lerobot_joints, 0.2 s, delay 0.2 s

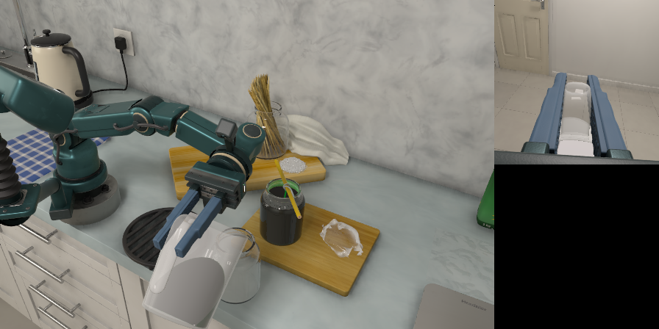R joints 37 64 43 -82 88 -73, 186 -439 254, -61 -78 -14, -79 62 1, 22. Camera 189 -869 657, 18 81 -55, 98 -21 1
{"j1.pos": 37.5, "j2.pos": 63.9, "j3.pos": 43.1, "j4.pos": -81.9, "j5.pos": 88.1, "j6.pos": -73.5, "grip.pos": 27}

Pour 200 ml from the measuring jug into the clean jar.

{"j1.pos": 36.7, "j2.pos": 63.5, "j3.pos": 45.4, "j4.pos": -83.8, "j5.pos": 89.1, "j6.pos": -71.0, "grip.pos": 0}
